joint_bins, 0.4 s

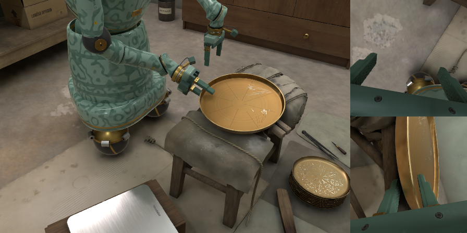R joints 24 2 -61 67 -70 -60 45, 475 9 356, 92 9 -37, 38 -15 91, 32. L joints 6 39 -23 111 50 -88 58, 346 295 349, 0 0 -100, 0 -100 0, 110. Torso joints 25. Camera 875 -866 991, -42 67 -61, 84 54 0

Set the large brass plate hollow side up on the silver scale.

128 128 128 128 128 127 128 0 128 128 128 128 128 128 128 255 128
